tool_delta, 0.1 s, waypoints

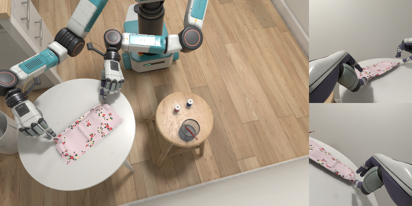R -354 714 186, 34 84 -42, 52 -54 -66, 18, tips 15 31 122, 24 65 123, 6 64 123, -9 31 78, -19 32 70. L -178 718 344, -35 67 -65, -46 48 75, 5, tips 15 -31 122, 16 -64 123, 7 -36 87, -8 -32 79, -18 -32 70. Camera 1387, 3 92 40, 100 -3 0

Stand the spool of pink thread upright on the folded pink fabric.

R500502500500500500501t500500500i500500500m500500500r500500499l500500500 L499499497t500501500i500500500m500500500r500500500l500500501
